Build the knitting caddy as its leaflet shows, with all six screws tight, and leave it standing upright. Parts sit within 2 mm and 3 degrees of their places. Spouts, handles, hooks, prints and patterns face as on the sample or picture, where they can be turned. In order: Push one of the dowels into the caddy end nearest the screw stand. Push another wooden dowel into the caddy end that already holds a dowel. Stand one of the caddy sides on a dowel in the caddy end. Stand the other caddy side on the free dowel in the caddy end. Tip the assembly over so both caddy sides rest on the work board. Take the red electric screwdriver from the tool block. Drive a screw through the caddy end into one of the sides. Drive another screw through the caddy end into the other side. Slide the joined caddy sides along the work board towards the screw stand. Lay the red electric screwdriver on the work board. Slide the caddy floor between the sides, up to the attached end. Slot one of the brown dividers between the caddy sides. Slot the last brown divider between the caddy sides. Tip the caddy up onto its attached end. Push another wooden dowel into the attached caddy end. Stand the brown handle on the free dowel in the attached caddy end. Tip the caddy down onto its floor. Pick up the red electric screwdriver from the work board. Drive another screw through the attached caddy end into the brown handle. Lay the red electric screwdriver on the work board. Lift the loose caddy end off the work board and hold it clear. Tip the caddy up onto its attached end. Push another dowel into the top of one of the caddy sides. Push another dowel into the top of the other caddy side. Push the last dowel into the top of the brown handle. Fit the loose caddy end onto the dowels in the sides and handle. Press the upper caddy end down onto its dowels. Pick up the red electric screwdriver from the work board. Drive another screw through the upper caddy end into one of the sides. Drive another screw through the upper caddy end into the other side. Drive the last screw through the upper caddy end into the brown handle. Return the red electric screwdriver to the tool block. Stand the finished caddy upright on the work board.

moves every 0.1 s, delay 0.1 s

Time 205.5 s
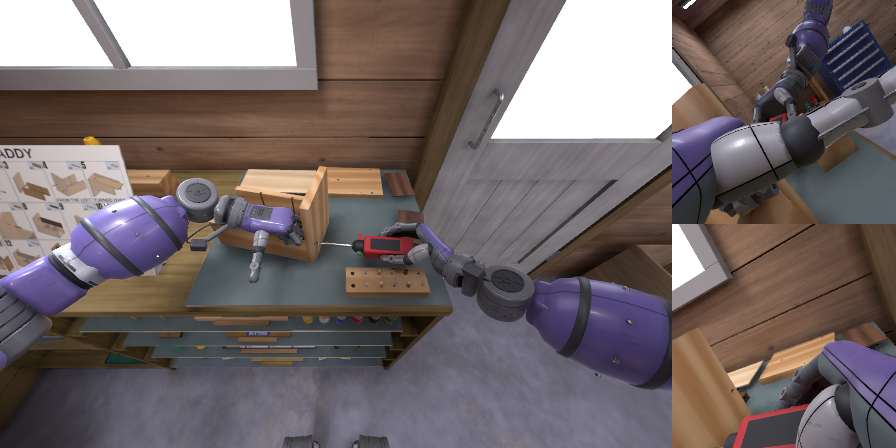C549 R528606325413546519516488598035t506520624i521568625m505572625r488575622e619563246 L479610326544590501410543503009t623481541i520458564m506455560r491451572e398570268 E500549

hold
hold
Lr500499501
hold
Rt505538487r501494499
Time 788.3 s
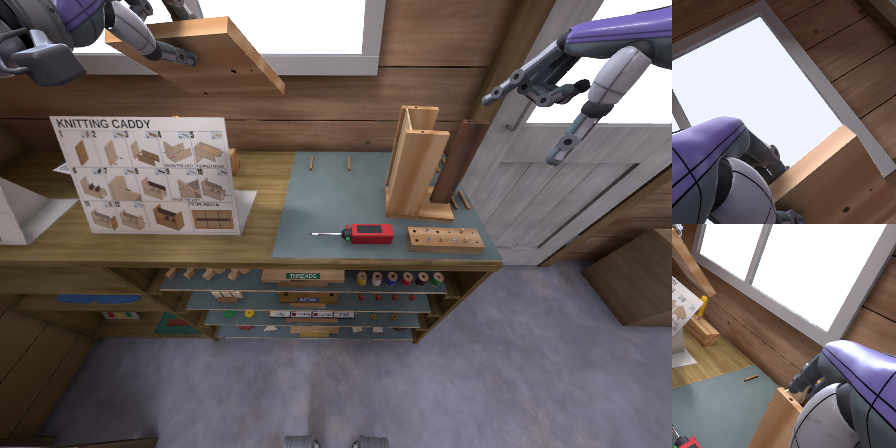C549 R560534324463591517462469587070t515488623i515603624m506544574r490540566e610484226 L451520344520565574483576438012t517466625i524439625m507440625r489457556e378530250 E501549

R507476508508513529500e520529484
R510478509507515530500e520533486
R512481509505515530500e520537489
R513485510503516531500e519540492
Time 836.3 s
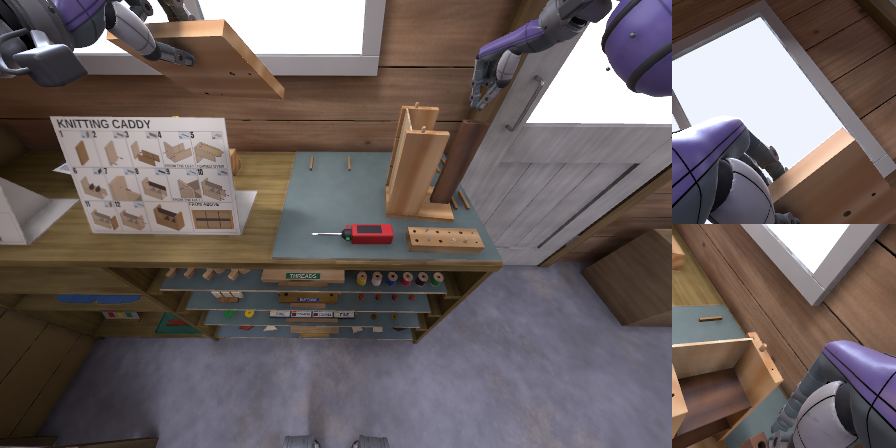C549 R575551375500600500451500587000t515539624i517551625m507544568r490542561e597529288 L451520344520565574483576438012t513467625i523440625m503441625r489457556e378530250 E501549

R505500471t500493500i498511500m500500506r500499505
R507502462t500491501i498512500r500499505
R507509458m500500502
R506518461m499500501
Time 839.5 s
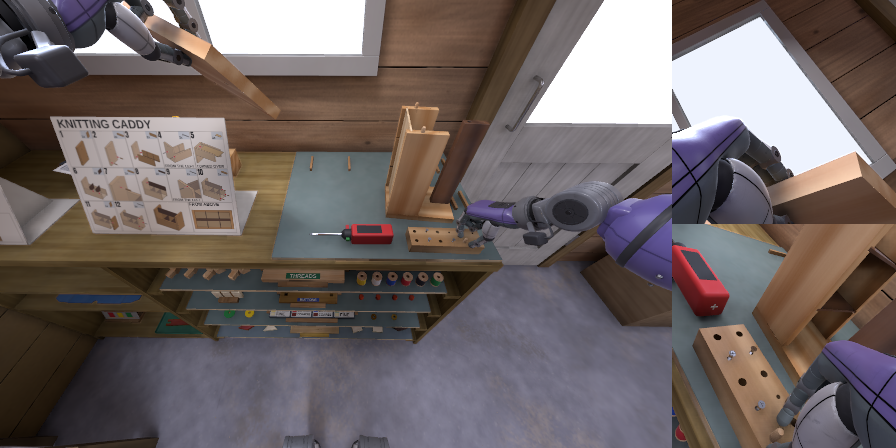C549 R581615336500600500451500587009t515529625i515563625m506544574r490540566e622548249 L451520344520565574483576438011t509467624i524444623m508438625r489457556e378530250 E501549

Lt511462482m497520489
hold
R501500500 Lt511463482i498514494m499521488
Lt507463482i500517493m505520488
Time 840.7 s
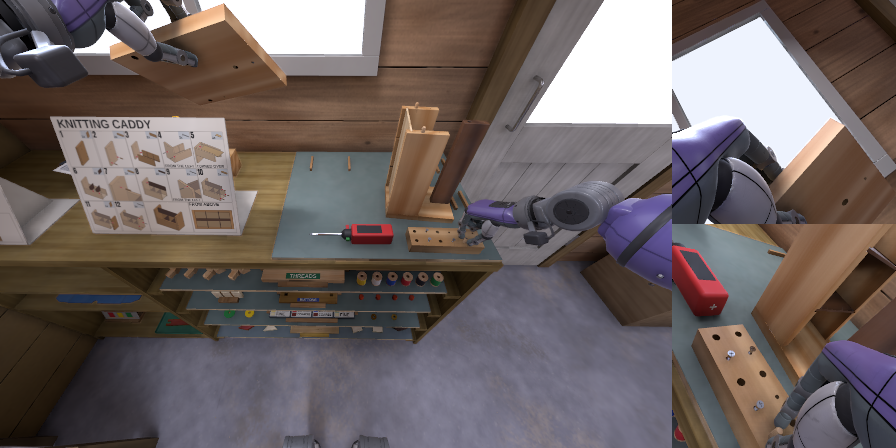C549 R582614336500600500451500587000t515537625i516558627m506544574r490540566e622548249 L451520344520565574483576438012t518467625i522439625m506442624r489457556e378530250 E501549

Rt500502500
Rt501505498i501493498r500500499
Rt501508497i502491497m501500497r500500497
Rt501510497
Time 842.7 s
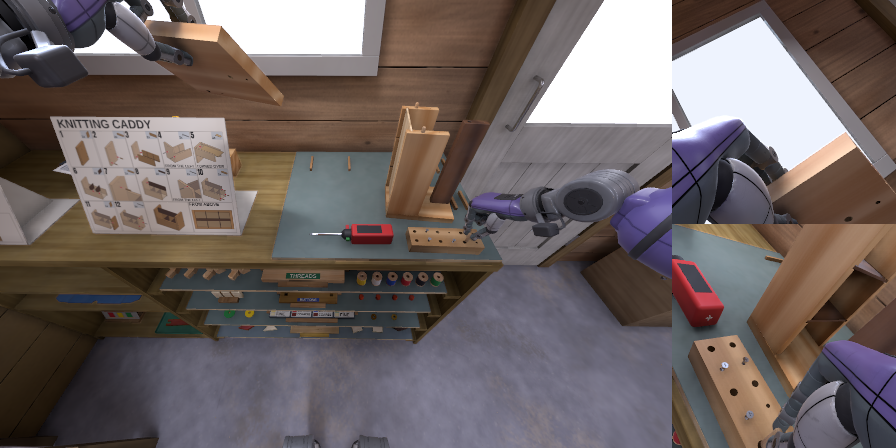C549 R582609336500600500451500587000t515537625i516555627m506544567r490542559e623546248 L451520344520565574483576438012t511467624i522441624m505439625r489457556e378530250 E501549

hold
hold
R500493502
R499484505
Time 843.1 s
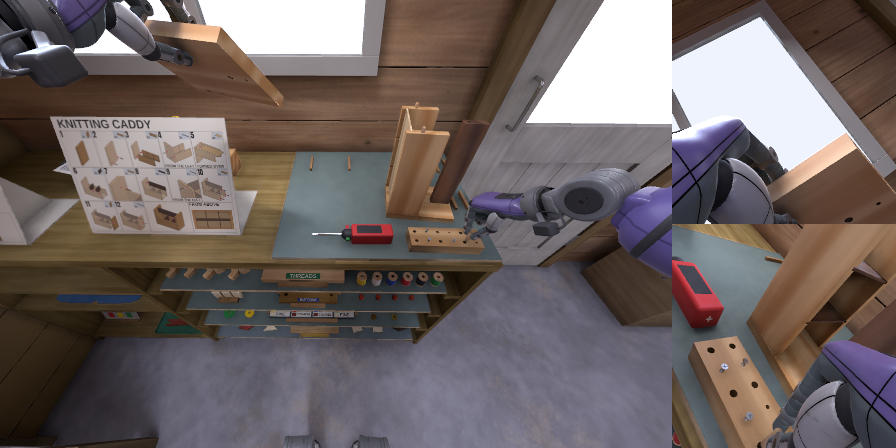C549 R581608336500600500451500587000t515537625i516555627m506544567r490542559e623545249 L451520344520565574483576438012t511467624i522441624m505439625r489457556e378530250 E501549

R498471510
R498461513 Lt507464483m500520489
R498452515
R498450516
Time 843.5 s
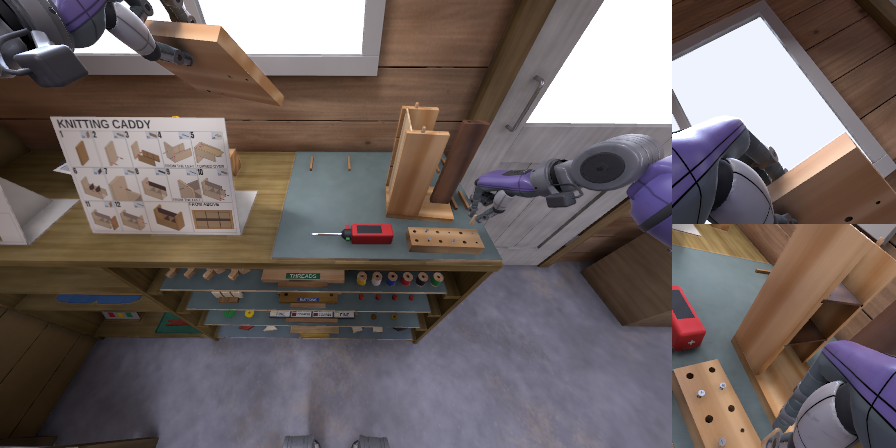C549 R581592341500600500451500587000t515537625i516555627m506544567r490542559e622544252 L451520344520565574483576438012t512467624i522441625m504439625r489457556e378530250 E501549

R497448516
R497448516
R497450516e491487523
R497449517
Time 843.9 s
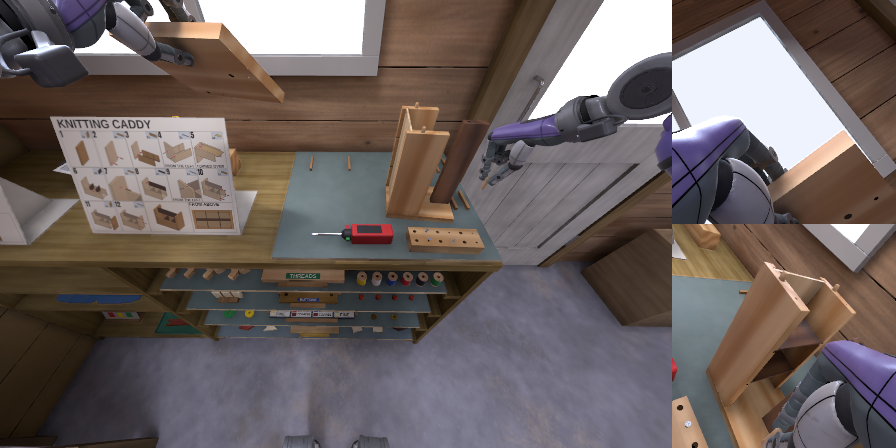C549 R579569348500600500451500587000t515537625i516555627m506544567r490542559e618540261 L451520344520565574483576438012t512467624i522441625m504440625r489457556e378530250 E501549

R498451517
R497452519
R496461524
R495471531
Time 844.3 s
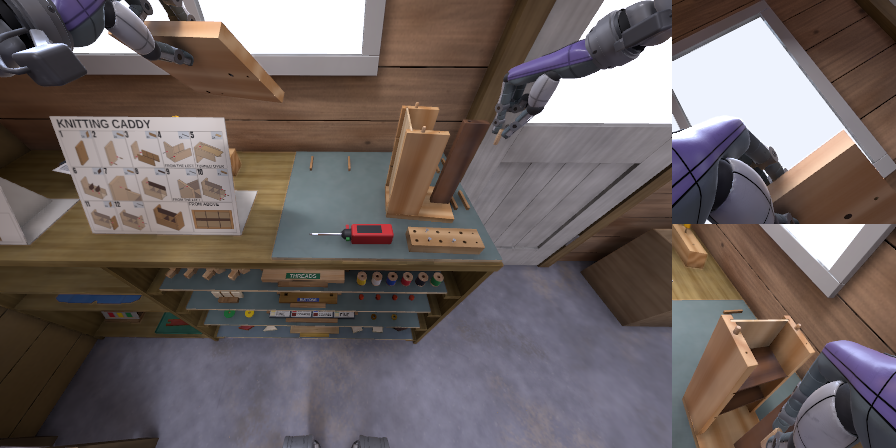C549 R578550357500600500451500587000t515537625i516555627m506544567r490542559e611533274 L451520344520565574483576438012t512467624i522441625m504440625r489457556e378530250 E501549

R493484539
R492496543
R494507536
R496512526t501508498i501492498r500500501
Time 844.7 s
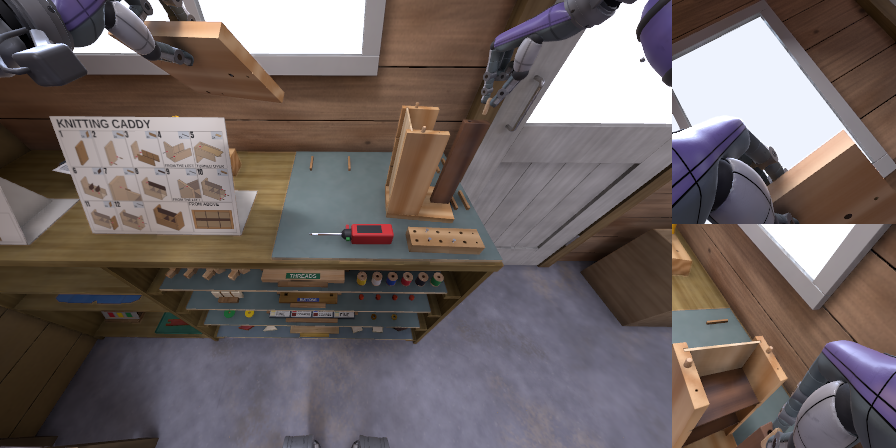C549 R575546373499600499450500587000t515537625i516555627m506544567r490542559e598528287 L451520344520565574483576438012t512467624i522441625m504440625r489457556e378530250 E501549

R499512513i501491497
R500510505i501492498r500500499 Lt507463483m501520489
R501506501t501508498i501494498r500500499
hold
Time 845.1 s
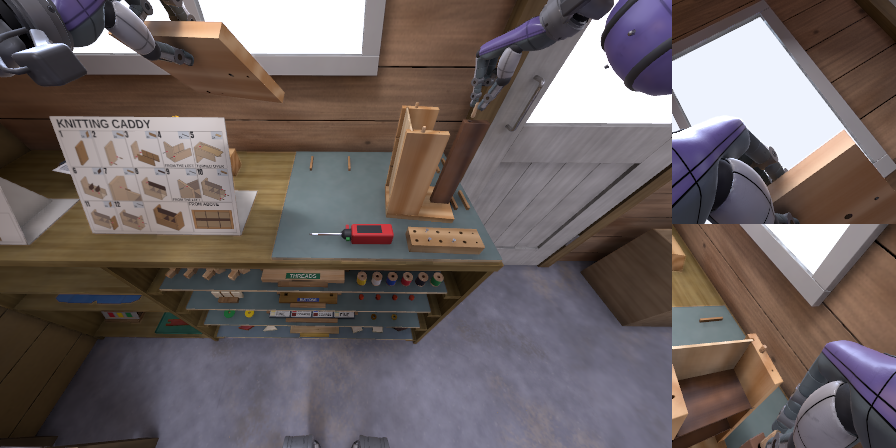C549 R574550377500600500451500587000t515536625i516553626m506544567r490542559e595530289 L451520344520565574483576438012t513467625i522441625m506440625r489457556e378530250 E501549

Rr500500501 Lt506463482m499518490
Rm500500501
Lm497517491
R501502500 Lm495516492
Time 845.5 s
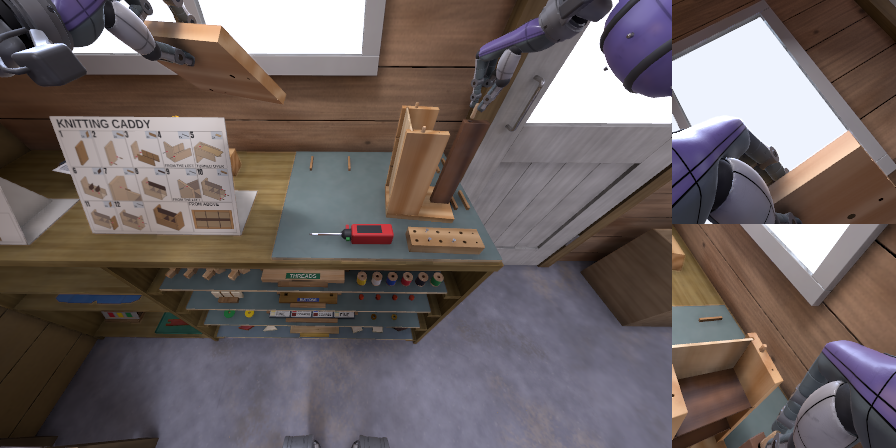C549 R574550377500600500451500587000t514535625i516553626m506544568r490542560e595530289 L451520344520565574483576438012t514467625i523441624m510440625r489457556e378530250 E501549

R501504501
R500505502 Lt506463482m498518491
R500504502
R500502501
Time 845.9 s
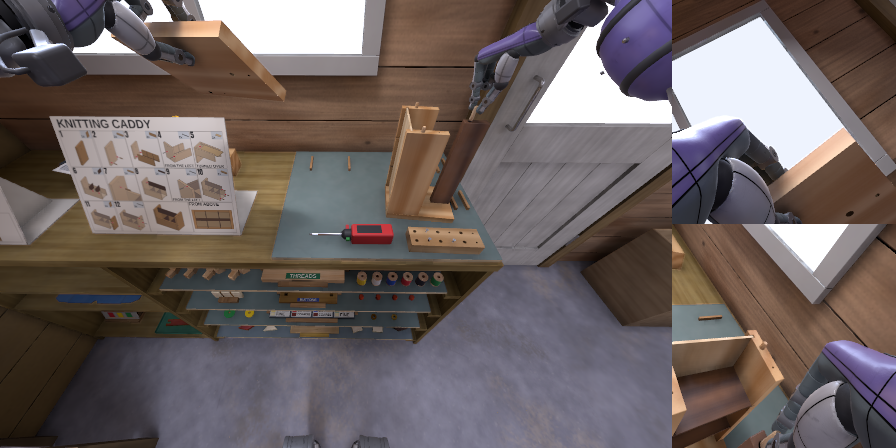C549 R575552377500600500451500587000t514535625i516553626m506544568r490542560e595530289 L451520344520565574483576438012t514467625i522441624m507440625r489457556e378530250 E501549

hold
R500500500
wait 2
R500501500
R500503501
R500504501e501499499
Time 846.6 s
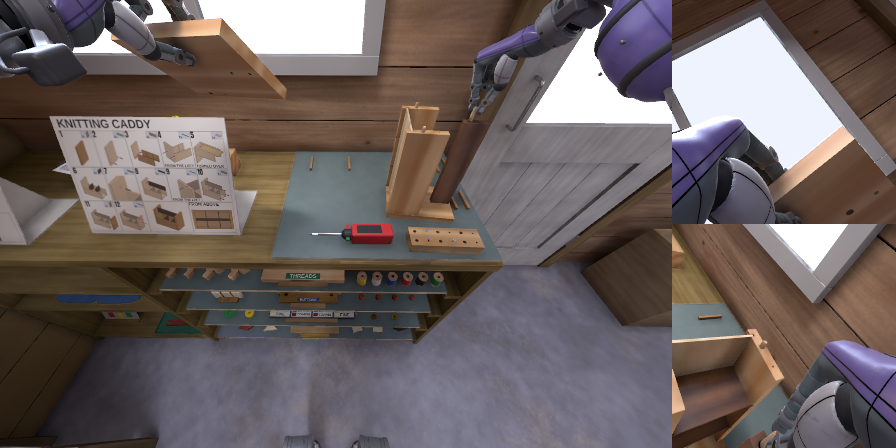C549 R575553378500600500451500587000t514535625i516553626m506544568r490542560e595531290 L451520344520565574483576438012t515467625i522440625m507440625r489457556e378530250 E501549

R500504500
hold
hold
hold
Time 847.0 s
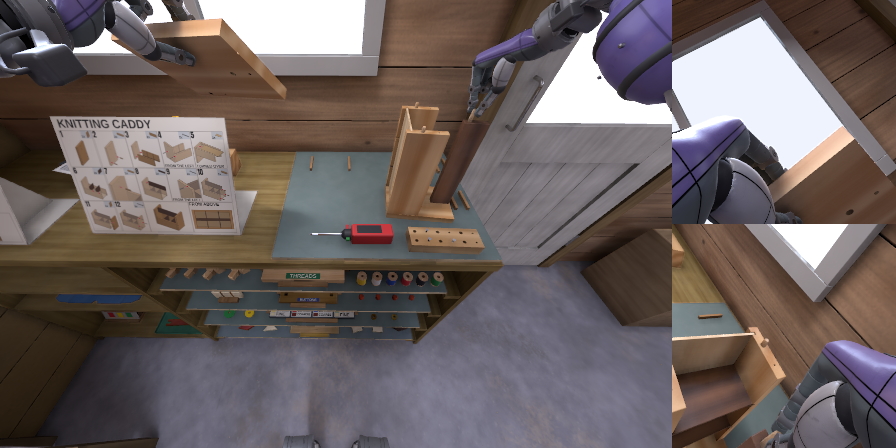C549 R575554378500600500451500587000t515535626i516552626m506544568r490542560e595530289 L451520344520565574483576438012t515467625i522440625m507440625r489457556e378530250 E501549

hold
Rt501506499i500498500
Rt500501500i500500501
Rt500499500i500501500
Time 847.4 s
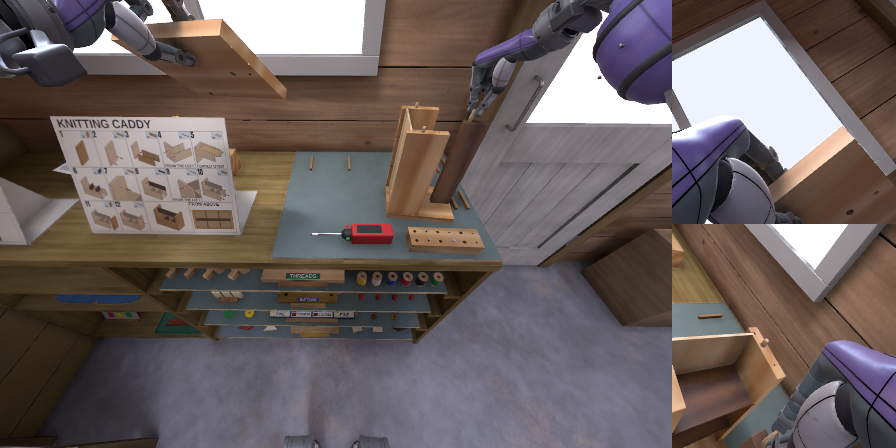C549 R575554378500600500451500587000t514535626i516553626m506544568r490542560e595530289 L451520344520565574483576438012t515467625i522440625m507440625r489457556e378530250 E501549

Rt500498500i500501500
Rt500498499i499502500
Rt500498500i499504501
Rt501494499i498515501m500500502r500499502
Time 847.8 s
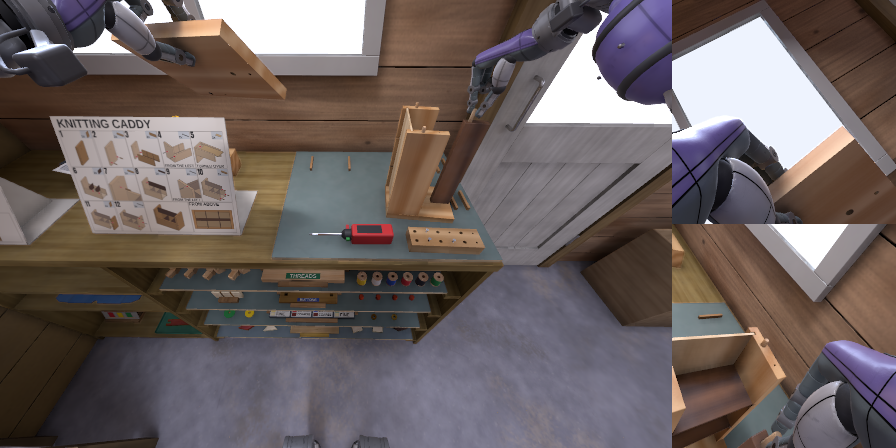C549 R575554378500600500451500587001t514532625i516552626m506544568r490542560e595530289 L451520344520565574483576438012t515467625i522440625m507440625r489457556e378530250 E501549

Rt501495499i498515499m500500504r500499504
R500500500t500499499i499509498m500500505r500499504
Rt500503500i500501499m500500502r500500503
Ri500498500m500500502r500500502
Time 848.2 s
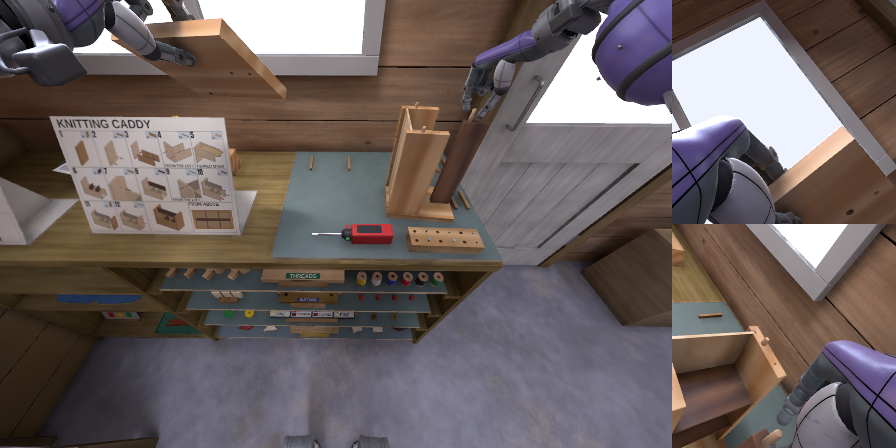C549 R575554378500600500451500587011t515528625i515565625m506544572r490540564e595531289 L451520344520565574483576438012t515467625i522440625m507440625r489457556e378530250 E501549

Rt500502500
R500499500i500498500m500500502
R500498500r500500501
R500495499 Li499515494m498518490
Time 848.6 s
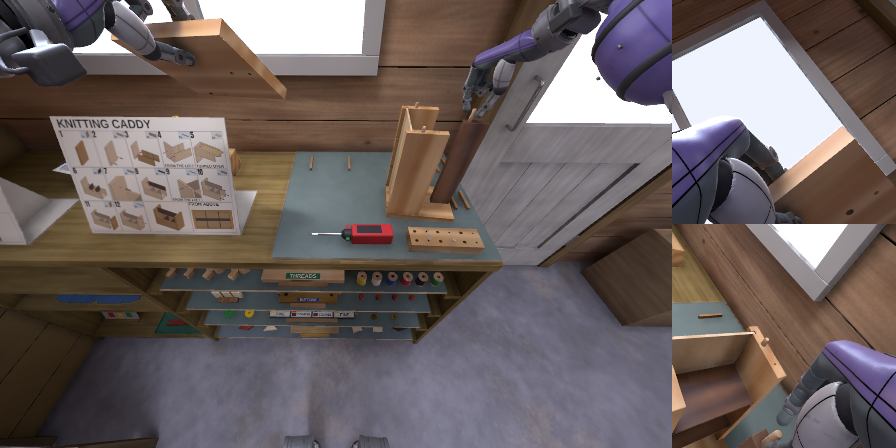C549 R575554378500600500451500587007t515531625i515563625m506544574r490540566e595530289 L451520344520565574483576438012t515467625i522440625m507440625r489457556e378530250 E501549

R501492497
R502490495
R504490492
R504491491
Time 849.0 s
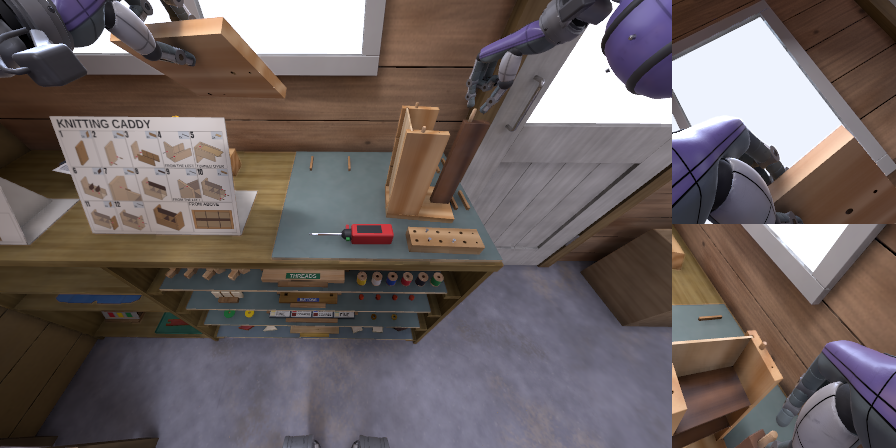C549 R575550376500600500451500587007t515531625i515562625m506544574r490540566e597529288 L451520344520565574483576438012t515467625i523440625m505440625r489457556e378530250 E501549

R503495492
R502498494
hold
hold
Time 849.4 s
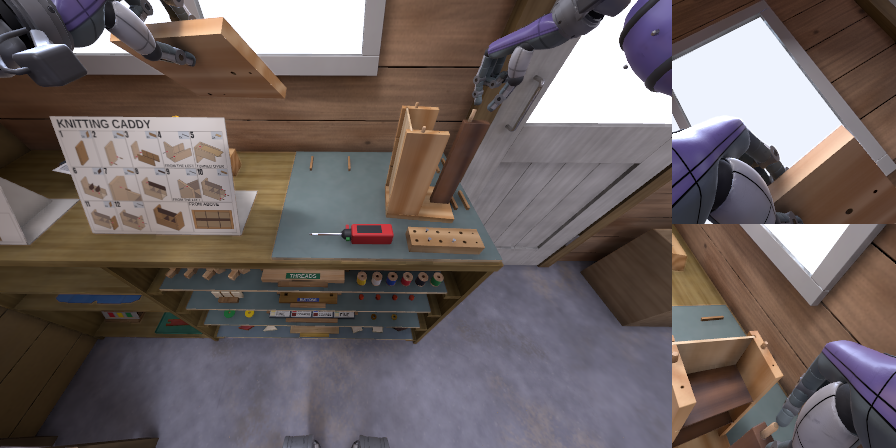C549 R576549373500600500451500587007t515531625i515562625m506544574r490540566e599529286 L451520344520565574483576438012t515467625i523440625m505440625r489457556e378530250 E501549

hold
R500502500
R500505500
R500508499
R500509499
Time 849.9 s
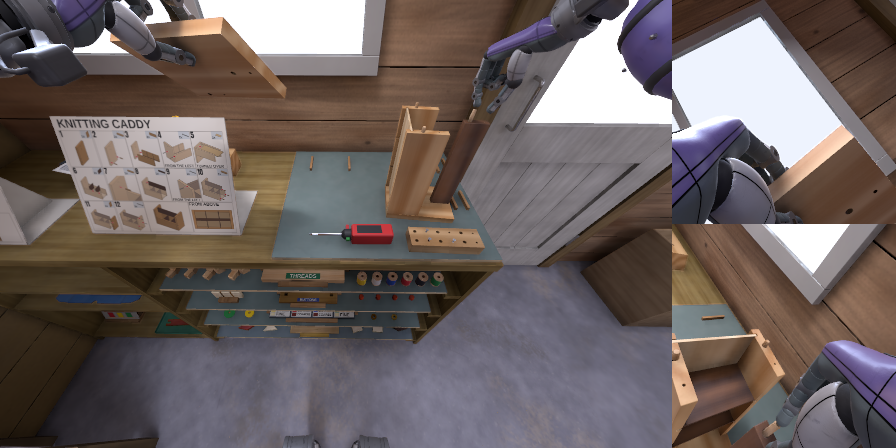C549 R576550373500600500451500587007t515531625i515562625m506544574r490540566e599530286 L451520344520565574483576438012t515467625i523440625m505440625r489457556e378530250 E501549

R501510500
R501513500
R501516500
R501518500 Li497516493
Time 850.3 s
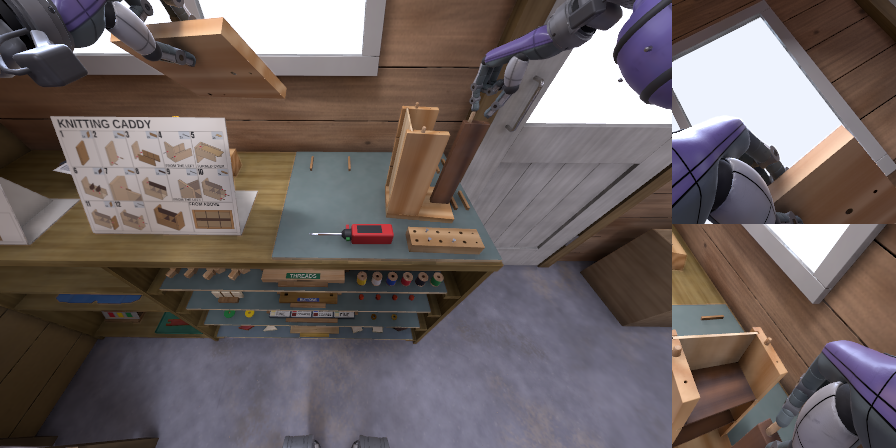C549 R576552374499600502451498587006t515531625i515561625m506544574r490540566e600532286 L451520344520564574483576438012t515467625i523440625m505440625r489457556e378530251 E501549

R501520500
R501521499i500502501
R501521499
R501521499
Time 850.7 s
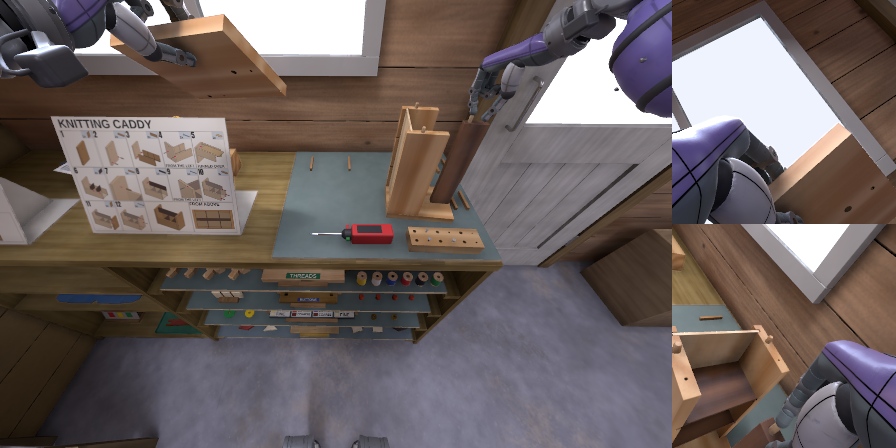C549 R576554374499600503451496587006t515531625i516560624m506544574r490540566e601534285 L451520344520564574483576438012t516467625i522440625m505441624r489457556e378530251 E501549

Ri499504502
hold
hold
R501515499i499505502
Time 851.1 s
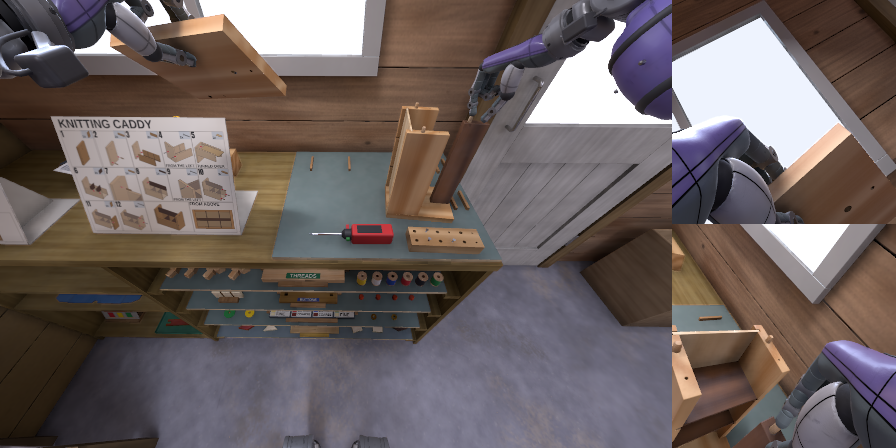C549 R576554374498600504451496587006t515531625i516560625m506544574r490540566e601534285 L451520344520564574483576438012t516467625i522440625m505441624r489457556e378530251 E501549

R501511499
R501503500i499505502
R501494500i499505501
R501485500
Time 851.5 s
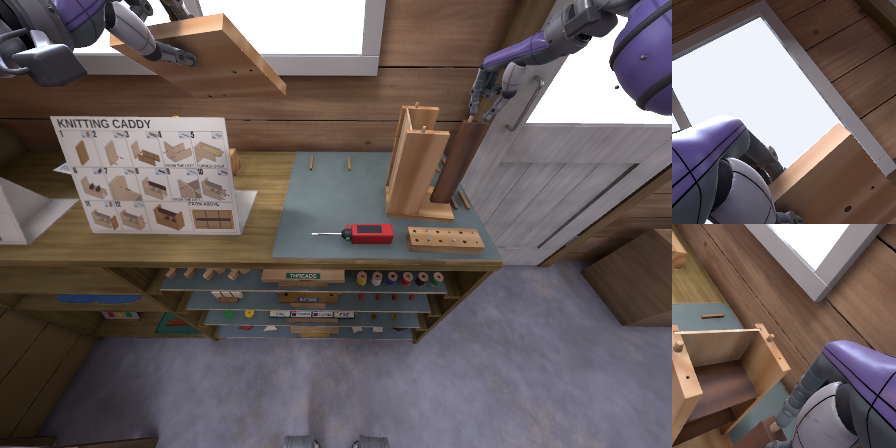C549 R576553373500600501451499587008t515531625i515564627m506544574r490540566e600532286 L451520344520565574483576438012t516467625i522440625m505441624r489457556e378530250 E501549

R500478500i500500499 Lt503463482
R499481499i500498499
R499489499i500497499e498490502
R500495500
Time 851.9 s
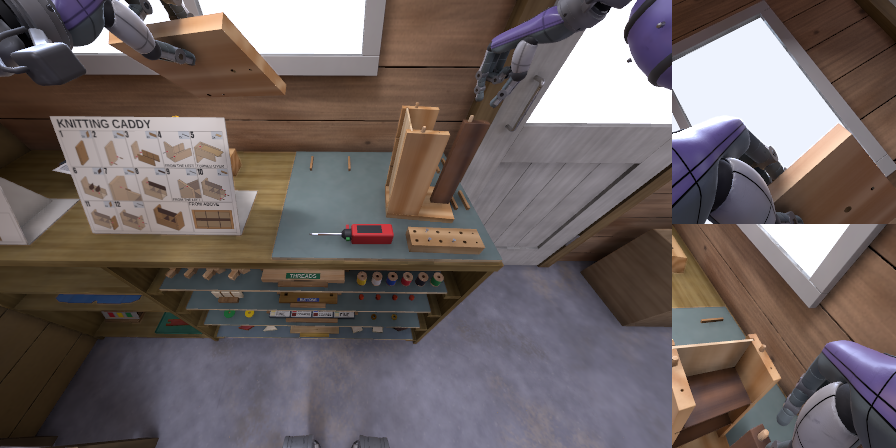C549 R576546373500600500451500587007t515531625i515563626m506544575r490540566e598528287 L451520344520564574483576438012t515467625i522440625m505441624r489457556e378530250 E501549

hold
hold
hold
R500502500
R500505500
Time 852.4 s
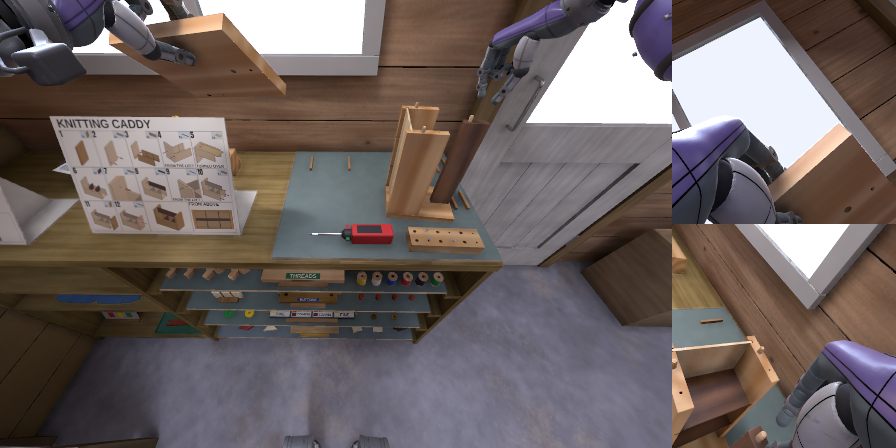C549 R576545373500600500451500587007t515531625i515562626m506544575r490540566e598527287 L451520344520565574483576438012t515467625i522440625m505441624r489457556e378530250 E501549

R500508500
R500510500
R500511500
R501511500
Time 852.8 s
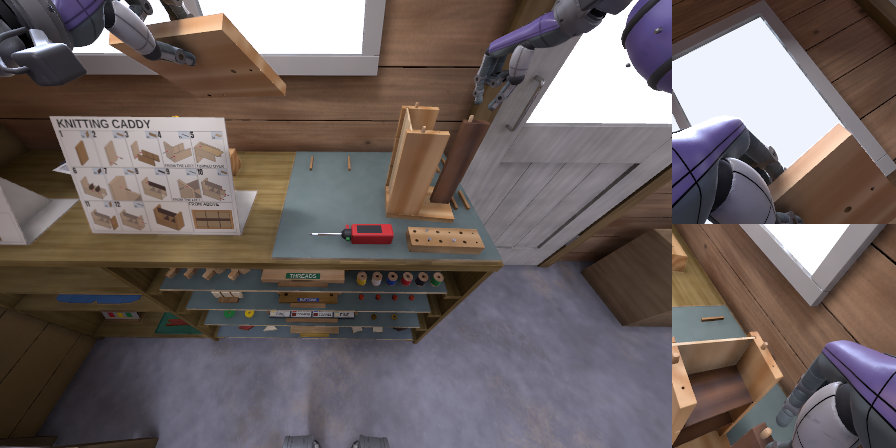C549 R576549373500600500451500587007t515531625i515562626m506544575r490540566e599530286 L451520344520565574483576438012t515467625i522440625m505441624r489457556e378530250 E501549

R501511500 Lt502463482
R500511500
R500510500
R500510500
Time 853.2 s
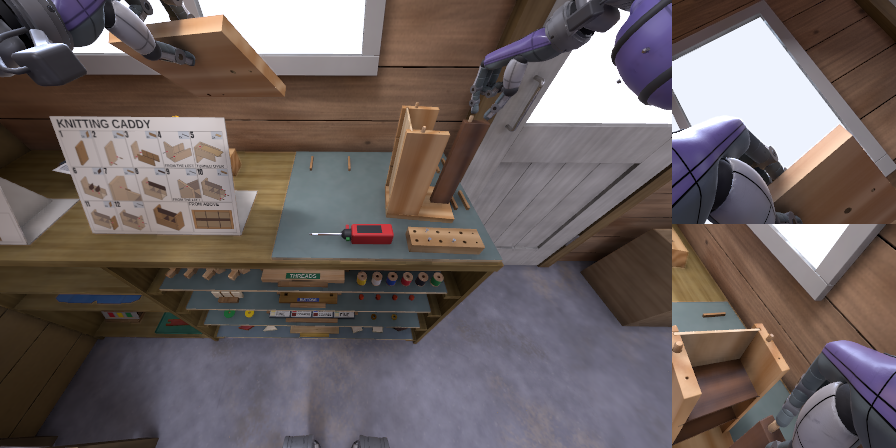C549 R576554373500600500451500587007t515531625i515562625m506544575r490540566e600532285 L451520344520565574483576438012t515467625i522440625m505441624r489457556e378530250 E501549

R500510500
R500514500i500501500
R500518499
R501521499
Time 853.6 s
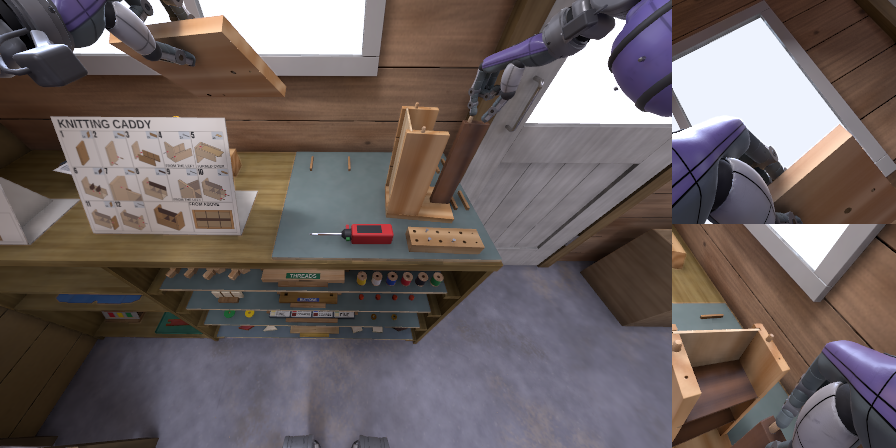C549 R576554374499600503451497587006t515531625i516560624m506544575r490540566e601533285 L451520344520564574483576438012t515467625i522440625m505441624r489457556e378530251 E501549

R501522499i499503502
R501523499i499504502
Ri499505502
Ri499506502
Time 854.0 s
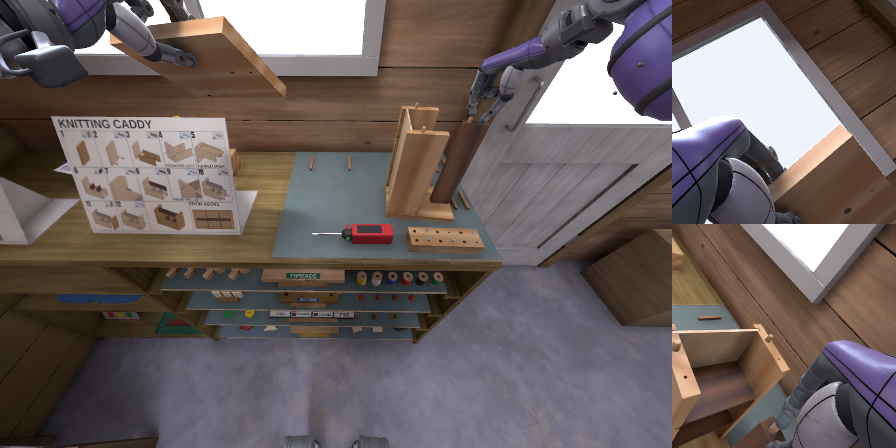C549 R576555374498600504451496587006t515531625i516559624m506544575r490540566e601534285 L451520344520564574483576438012t515467625i522440625m505441624r489457556e378530251 E501549

hold
Ri499507503
hold
Ri499508503
R501521499i499509502
R501518499
R501513499i499509502
